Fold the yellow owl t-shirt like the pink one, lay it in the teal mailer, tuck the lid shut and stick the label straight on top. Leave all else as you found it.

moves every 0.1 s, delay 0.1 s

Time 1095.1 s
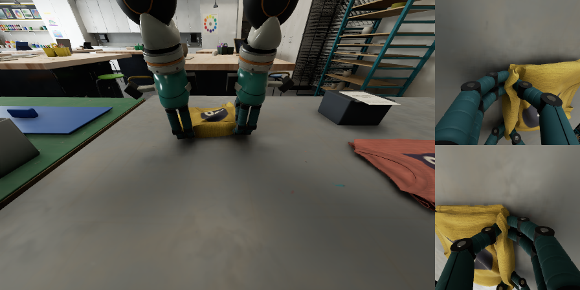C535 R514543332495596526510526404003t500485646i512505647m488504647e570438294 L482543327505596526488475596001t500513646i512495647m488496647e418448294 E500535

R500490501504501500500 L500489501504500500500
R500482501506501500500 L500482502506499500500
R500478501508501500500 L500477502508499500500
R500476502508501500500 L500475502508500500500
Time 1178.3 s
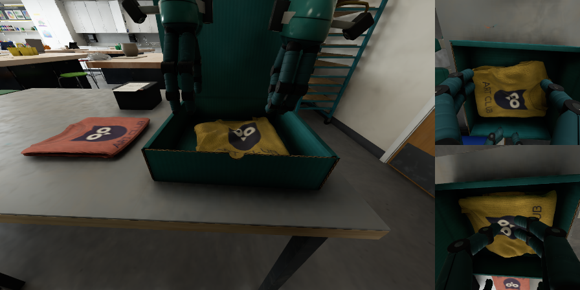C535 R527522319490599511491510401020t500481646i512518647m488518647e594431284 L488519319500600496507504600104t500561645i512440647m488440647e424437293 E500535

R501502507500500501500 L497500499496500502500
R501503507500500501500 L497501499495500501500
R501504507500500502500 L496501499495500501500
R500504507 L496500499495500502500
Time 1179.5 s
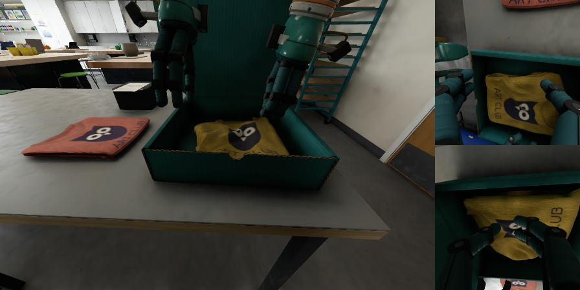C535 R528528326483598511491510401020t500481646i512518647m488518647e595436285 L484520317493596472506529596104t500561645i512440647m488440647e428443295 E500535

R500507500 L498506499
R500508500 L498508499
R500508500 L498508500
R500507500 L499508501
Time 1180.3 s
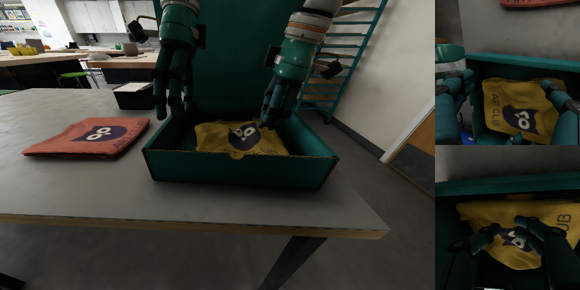C535 R528534326483598511491510401020t500481646i512518647m488518647e594440287 L483525317493596471506529596104t500561645i512440647m488440647e428446296 E500535

R500505500 L500505500
R500503500 L500503500
hold
hold
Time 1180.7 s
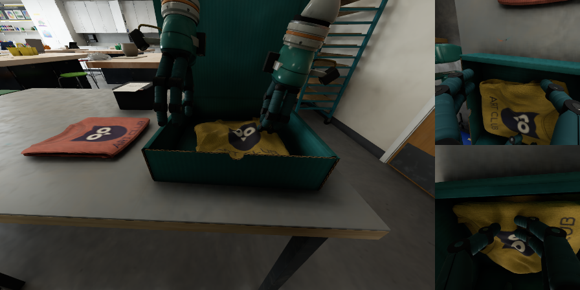C535 R528536326483598511491509401020t500481646i512518647m488518647e594441287 L483528317493596471506529596104t500561645i512440647m488440647e428447296 E500535

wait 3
R500502500 L500503500
R500504500e498499501 L500506500
R500506499 L500509500
R500506500 L499511500
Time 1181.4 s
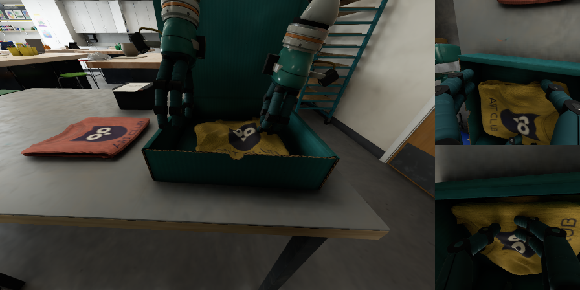C535 R528537326483598511491509401020t500481646i512518647m488518647e593441287 L483529317493596471506529596104t500561645i512440647m488440647e428448296 E500535

R500506500 L500512500
R500506500 L500513500
R500505500 L500513500
R501504500 L500512501
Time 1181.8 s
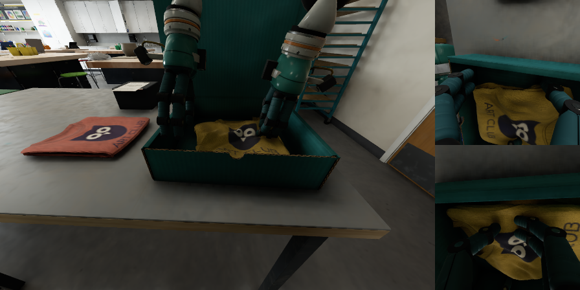C535 R528540326483598511491509401020t500481646i512518647m488518647e593443288 L482534317493596471506529595104t500561645i512440647m488440647e429451297 E500535

R501503500 L502511501
L505509501
R500502500 L508505501
L511501502
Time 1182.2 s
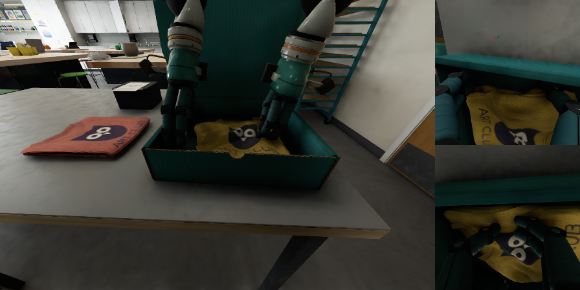C535 R528541326483598511490510401020t500481646i512518647m488518646e593443288 L484539318493596471506529595104t500561645i512440647m488440647e431454297 E500535

L512500503
L513500503
L513500503
Rt500500499 L512500504
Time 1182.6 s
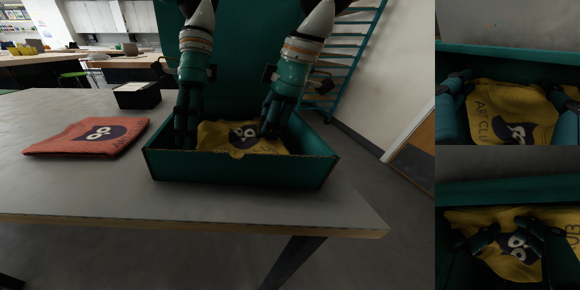C535 R528541326483598511490509401020t500481646i512518646m488518646e593443288 L489539319493595471506529595104t500561645i512440647m488440647e437456298 E500535

Ri500501500 L509500507
L505500509
Rm500501501 L502500508
L500500507
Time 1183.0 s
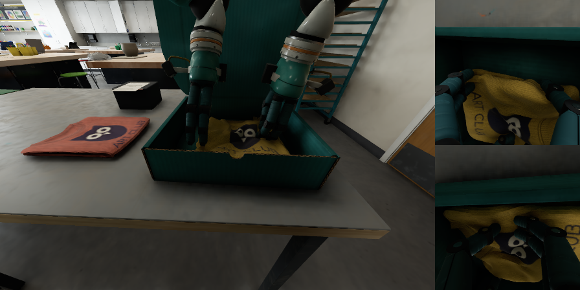C535 R528541326483598511490509401020t500481645i512518646m488518646e593443288 L492539321492596471506529595104t500561645i512440647m488440647e440457298 E500535

Rt500500501
hold
Ri500501501 L500500500
Rm500502500
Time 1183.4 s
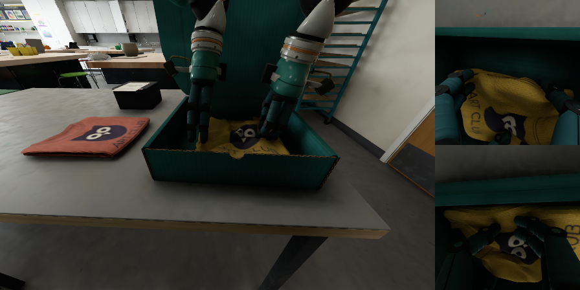C535 R528541326483598511490509401020t500481646i512518647m488518647e593443288 L492539323493596471506529596104t500561645i512440647m488440647e441457298 E500535

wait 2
L496500500
L490499500
R500500500 L486495498
R500498500 L484491496
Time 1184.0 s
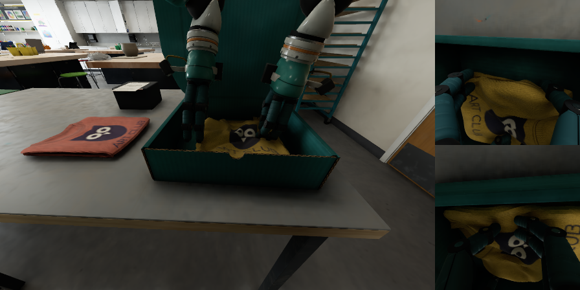C535 R528541326483598511490509401020t500481646i512518647m488518646e593443288 L489539323493596471506529596104t500561645i512440647m488440647e439457298 E500535

R501494500 L488485495
R500490500 L495481495e493484498
R500486500 L499479495
R500484500m500499500 L500479495
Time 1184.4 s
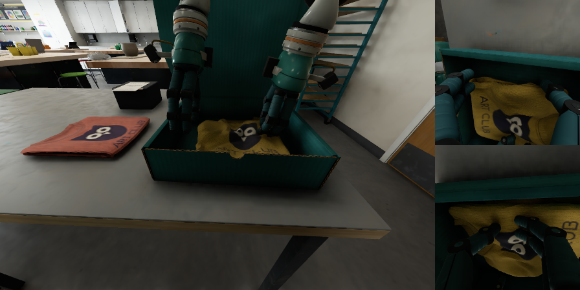C535 R528536326483598511491510401021t500481646i512519647m488519647e594441287 L485530321493596472506529596104t500561645i512440647m488440647e432449297 E500535

R500482500i500499500m500499500 L501479494
R499480500e502487495 L502479495
R499478500e501487495 L502480495499500500500
R500480500e502489495 L501482495
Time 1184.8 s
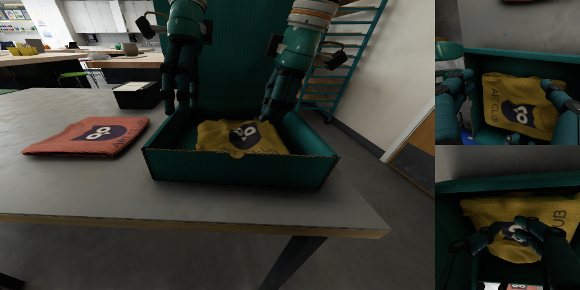C535 R528529326483598511491510401020t500481646i512518647m488518647e595438286 L486522318493596472506529596104t500561645i512440647m488440647e431445296 E500535

R500484501 L501486496
R500489500 L501491497
R500493500 L500495499
L500498500
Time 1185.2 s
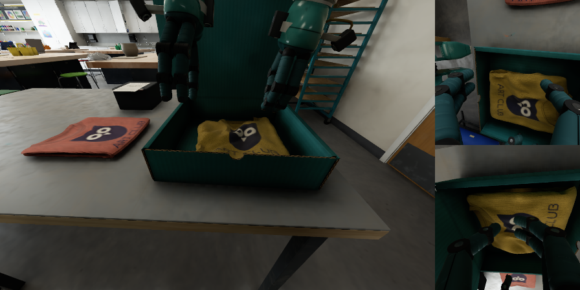C535 R528523326483598511491510401020t500481646i512518647m488518647e596434284 L486517317493595471506529595104t500561645i512440647m488440647e430442295 E500535

hold
hold
E499491
E496467
E493436
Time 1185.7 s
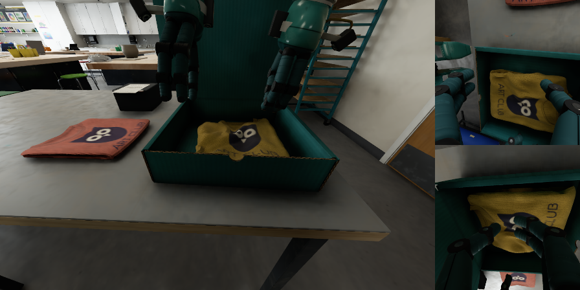C534 R528523325483598511491510401020t500481646i512518647m488518647e596434284 L486517317493595471506529595104t500561645i512440647m488440647e430442295 E500534

E490413
E490409
E492427
hold
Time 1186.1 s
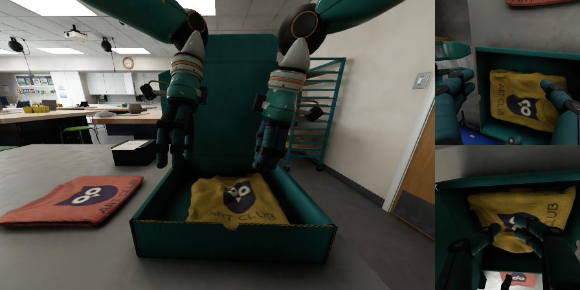C514 R524531325483598510495510401020t500481646i512518647m488518647e593442286 L483525315494595471502529596104t500561645i512440647m488440647e428450291 E498514

hold
hold
hold
hold
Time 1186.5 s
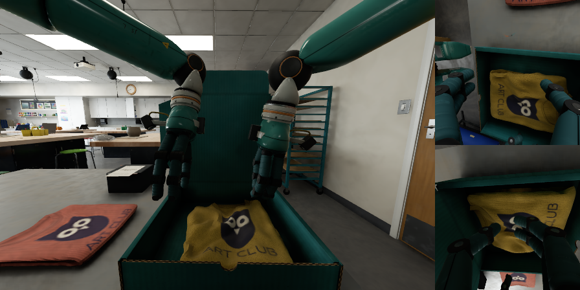C508 R523534326483598510496510401020t500481646i512518647m488518647e593445288 L482528315494595471501529596104t500561645i512440647m488440647e427453290 E497508

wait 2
R500491502501500500500t500503499i500498499m500499500 L499496499502499499500t500491500i500506499m500508500
R500480505503501499500t500506498i500495498m500496499 L497492499505498498500t500486500i500511499m500512500
R500468507505501498500t500503499i500498499m500499499 L494487499509497496500i500511500m500512500
R500461507505501498500t500505499i500496499m500496499e500479491 L492485499511496494500i500513500m500512500
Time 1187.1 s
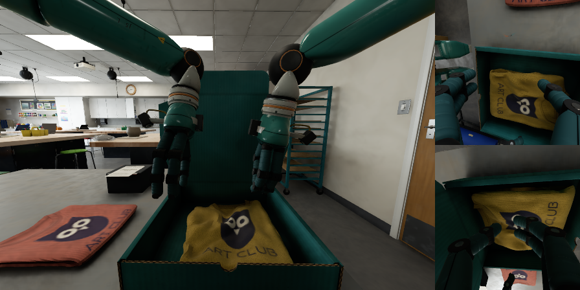C508 R523530327483598512495512401016t500483645i512516646m488517646e593443286 L481526315496596474500526597091t500554645i512445646m488446647e424451289 E497508

R500457508506501498500t500498501i500502501m500501501e499477489 L490483499512495494500t500497500i500513500m500512500e483491493
R500458509506501497500t500501500i500499500m500499500e498479490 L489484499512495493500t500497500i500512500m500512500e471484483
R500461508506501497500t500497501i500501501m500500501e497482491 L488485499511493491500t500495500i500512500m500512500e467484479
R500465506505500497500e498487493 L486487500509492490500t500492500i500512500m500512500
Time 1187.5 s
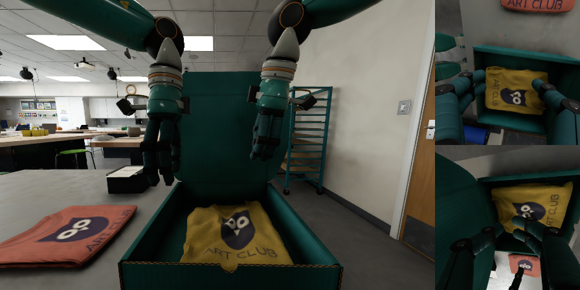C508 R523512330487597521495521402013t500485645i512515646m488516646e593434282 L478520315506599492495509599070t500547645i512460646m488460647e412444283 E497508

R499465506504500498500e498486492 L485486503509491490500t500491500i500512500m500512500
R499468506504501498500e497487493 L484489503509490489500t500488500i500512500m500512500
R500470505504500498500e496488494 L483490504509491489500t500488500i500512500m500512500
R499470505504500498500e495488494 L483489505509491490500t500488500i500510500m500510500
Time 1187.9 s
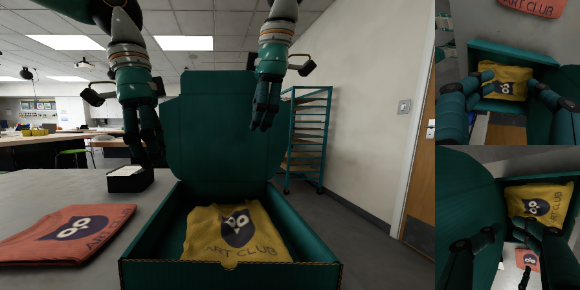C508 R523496333490596528495527404015t500483645i512515647m488515647e592428279 L472514316521597507482497598046t500537645i512474647m488474647e398441273 E497508

R499473505504501498500e495490495 L483491505508491490500t500488500i500505500m500505500
R499474505504501498500e496491495 L482492505508491489500t500488500i500504500m500504500
R500472506503500498500e493490496 L481490507507491488500t500497499i500504499m500504499
R500473505502500498500 L481491507505491488500t500490496i500511497m500511497
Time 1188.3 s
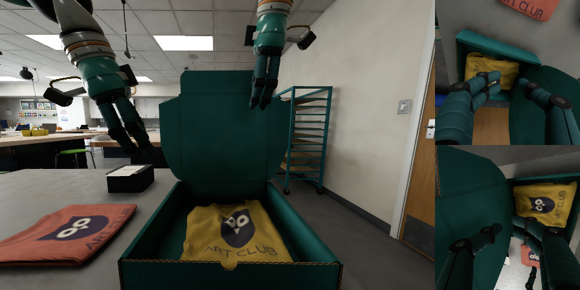C508 R523484335493594534495533406015t500483645i512515647m488515647e590423276 L464509319534591524467488594023t500522645i512482647m488483647e385442262 E497508

R499473506503500498500 L481493507503491487500t500498500i500501500m500501500
R499473506503500498500 L480493508502491486500t500491498i500504499m500505499
R499473506502500499500 L478493509503492486500t500502502i500495501m500495501
R499474506502500499500e492491496 L478493510503492486500t500501501i500496501m500496501
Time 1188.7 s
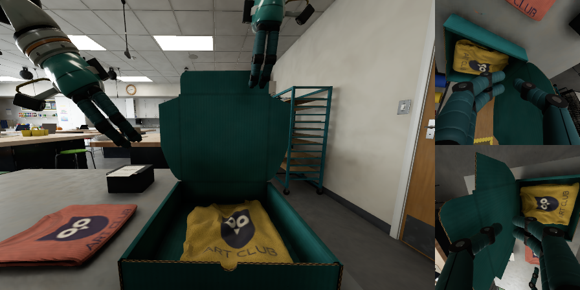C508 R523472338496593537496537407015t500483645i512515647m488515647e588420275 L456505322547581534452491587011t500516644i512488646m488488646e376446251 E497508

R499477507502500498500 L480494511503492486500t500503502
R499478507503500498500 L482493512503491486500
R499483508503500499500 L484494514503491486500
R500486508502500499500 L488494517503493486500
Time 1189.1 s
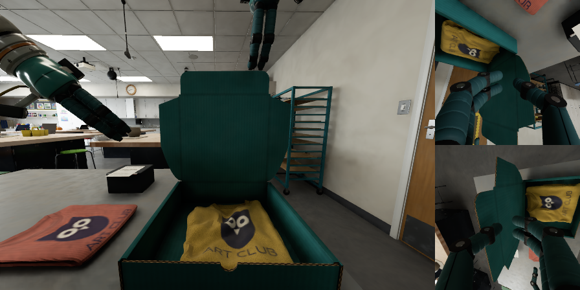C508 R522461341498592540497540408015t500483645i512515647m488515647e584417274 L447502327558568545440498580016t500517645i512484646m488484646e370449242 E497508

R500489510502500499500 L492495520505498487500
R499492512501500499500 L495496523507503488500
R498495514 L499496527509506489500
R498495515500500499500 L502496532510507489500
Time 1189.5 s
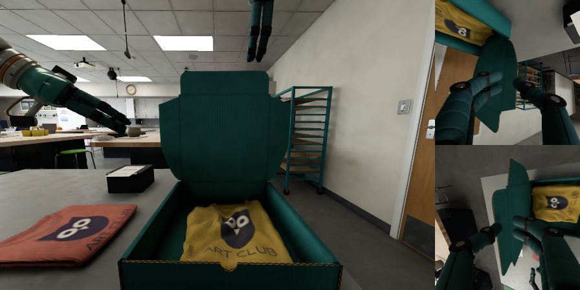C508 R522456345499591542497542409015t500483645i512515647m488515647e581416275 L444499336568553551438505578016t500517646i512484646m488484646e369454242 E497508

R499496517 L505496535511508489500
R499497518501500499500e486501505 L508496536511508489500
R499498515501500499500 L508497531508507492500
R499499510 L507498522506504494500
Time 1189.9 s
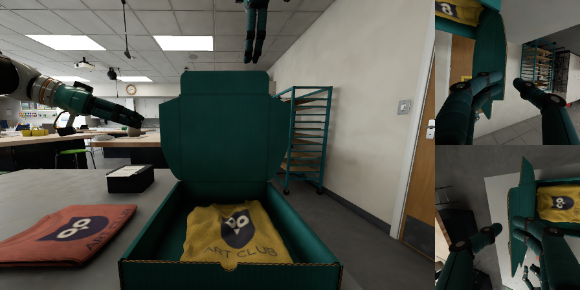C508 R521455352500591542498542409015t500483645i512515647m488515647e575417278 L446497351581533549448502585016t500517646i512484646m488484646e372468254 E497508

R500500505 L504499511
L501501503501500499500
hold
hold
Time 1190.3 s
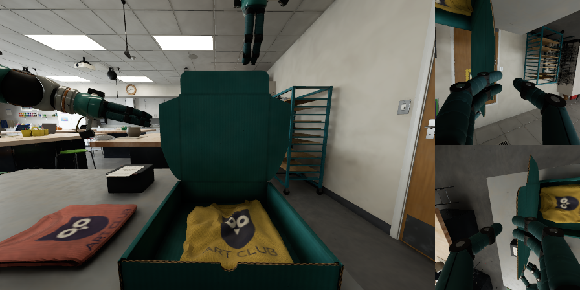C508 R521454355500590543498543410015t500483645i512515647m488515647e573418279 L448496357585526547451500587016t500517646i512484646m488484646e375474259 E497508

R500505498
R500510497 L500500500
R500515496
R500519496
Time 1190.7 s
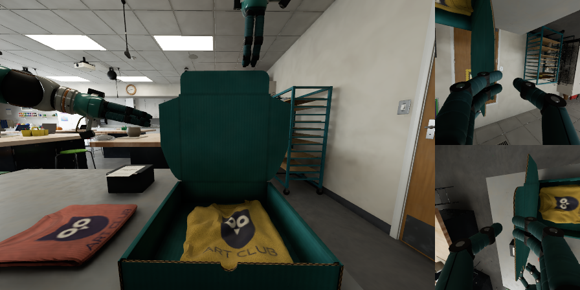C508 R521457354500590543498543410015t500483645i512515647m488515647e575419279 L448496357584526547451500587016t500517646i512484646m488484646e375474259 E497508

R500522498501500500500
R500521499503500500500
R500518499505500499500e508499496
R500512499508500499500
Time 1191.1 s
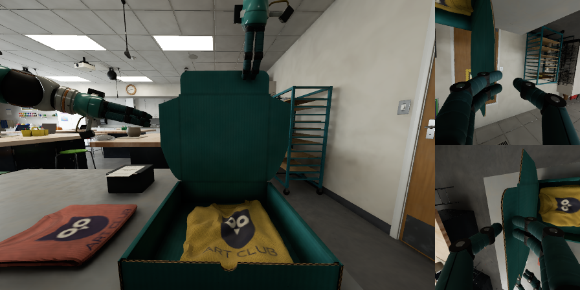C508 R521465353501589545498545411015t500483645i512515647m488515647e578420279 L448496357584526547451500587016t500517646i512484646m488484646e375474259 E497508

R500506498511500500500
R500503498513500500500
R500503497513500500500
R500502497513500500500
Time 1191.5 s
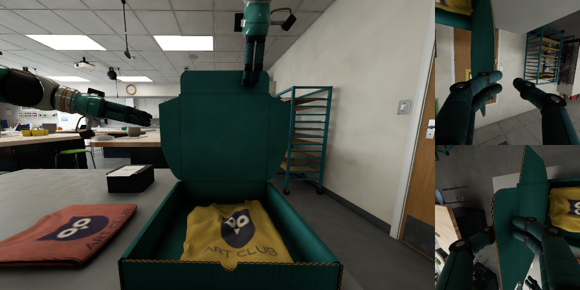C508 R521469353502581558498558419015t500483645i512515647m488515647e582418277 L448496357584526547451500587016t500517646i512484646m488484646e375474259 E497508

R500502496513500500500
R500502495514500500500
R500503495514500500500t500501500
R500503495513500499500e501496496
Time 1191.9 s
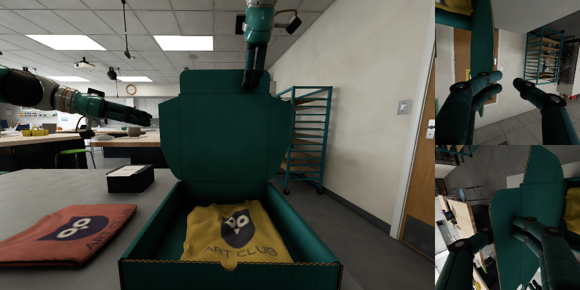C508 R521469351502566575498575434017t500482646i512515647m488515647e586417273 L448496357584526547451500587016t500517646i512484646m488484646e375474259 E497508

R500503495513500499500t500503499e500497497
R500504496513500500500
R500505496513500500500t500505499
R500505496514500499500t500506498m500500499
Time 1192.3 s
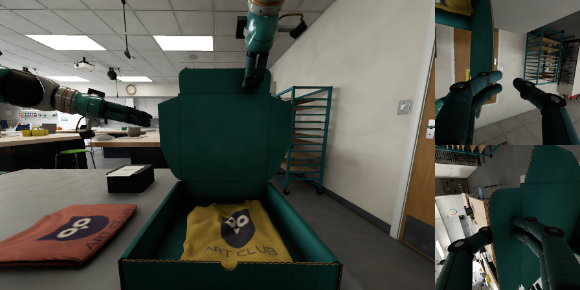C508 R521469350502552585499585448019t500480646i512516647m488516647e586416273 L448496357584526547451500587016t500517646i512484646m488484646e375474259 E497508

R500506496514500499500t500507498
R500506497514500499500
R500507497514500499500t500508497
R500508497514500500500t500509497
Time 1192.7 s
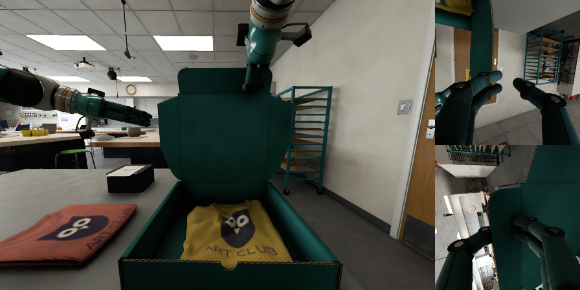C508 R521470348502531595500595469019t500480647i512516647m488516646e584419276 L448496357584526547451500587016t500517646i512484646m488484646e375474259 E497508

R500508497513500500500t500507498i500498499e488508511
R500509497513500499500t500508497i500495498m500497499
R500508498511501499500t500510497i500493498m500495499
R500508499508501499500m500494499
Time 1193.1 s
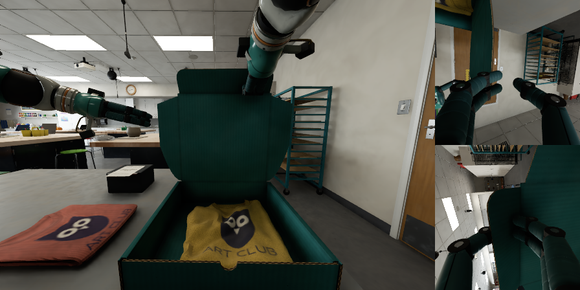C508 R521471346501514599499599486018t500481646i512516646m488516646e581421279 L448496357584526547451500587016t500517646i512484646m488484646e375474259 E497508

Rt500511496i500493498
Rt500509497i500495498
Rt500505498i500497499m500498499
Rt500502500i500499500m500499500
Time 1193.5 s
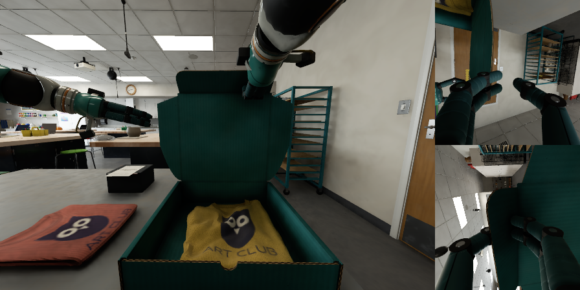C508 R521473345502508600499600492010t500486644i512513646m488513646e579423281 L448496357584526547451500587016t500517646i512484646m488484646e375474259 E497508

R500502501501500499500t500500501i500499500m500501500
R500502499502500499500
R500504498503500500500t500501500i500501500
R500506497504501500500m500501500
